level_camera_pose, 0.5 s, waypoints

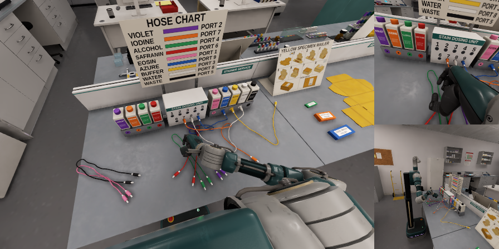R -20 617 272, -48 88 0, -4 -2 100, 13, tips 17 27 107, 18 67 107, 6 43 74, -10 40 66, -22 39 60. Base. Head -15 56. Camera 1512, 0 83 56, 100 0 0
R495654318452588500496498600013t500500500i500500500m500500500r500500500l500500500 B500500500 E500500

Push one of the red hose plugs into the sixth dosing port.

R495657303463589473442501582013i500501500r500501501l501500499
